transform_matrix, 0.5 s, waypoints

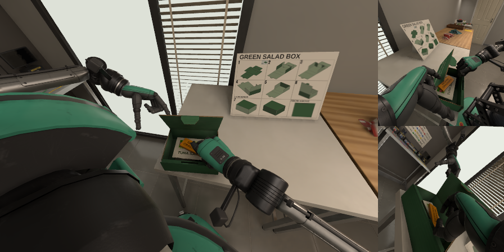R 284 196 951, 23 50 -83, 5 85 53, 7, tips 18 29 105, 19 58 107, 6 43 74, -10 40 66, -22 39 60. L 247 356 1048, -23 -59 -77, -93 36 0, 66, tips 15 12 123, 16 -94 126, 6 -44 74, -10 -40 66, -21 -39 59. Base. Head 41 42. Camera 101 56 1333, 49 49 -72, 66 -75 -6
right matrix: -0.971 0.054 0.231 0.284 0.166 0.849 0.501 0.196 -0.169 0.525 -0.834 0.951; gripper: 0.007; thumb: 0.018 0.029 0.105; index: 0.019 0.058 0.107; middle: 0.006 0.043 0.074; ring: -0.010 0.040 0.066; little: -0.022 0.039 0.060
left matrix: -0.280 -0.932 -0.229 0.247 -0.719 0.361 -0.594 0.356 0.636 -0.002 -0.771 1.048; gripper: 0.066; thumb: 0.015 0.012 0.123; index: 0.016 -0.094 0.126; middle: 0.006 -0.044 0.074; ring: -0.010 -0.040 0.066; little: -0.021 -0.039 0.059
base: 0.000 0.000 0.000
head: 0.722 0.741

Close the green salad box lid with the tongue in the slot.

right matrix: -0.985 -0.005 0.172 0.254 0.092 0.829 0.551 0.153 -0.145 0.559 -0.816 0.958; gripper: 0.001; thumb: 0.018 0.035 0.106; index: 0.018 0.059 0.108; ring: -0.010 0.041 0.066; little: -0.021 0.039 0.060
left matrix: -0.351 -0.901 -0.256 0.225 -0.724 0.434 -0.536 0.346 0.594 -0.003 -0.804 1.032; middle: 0.007 -0.043 0.074
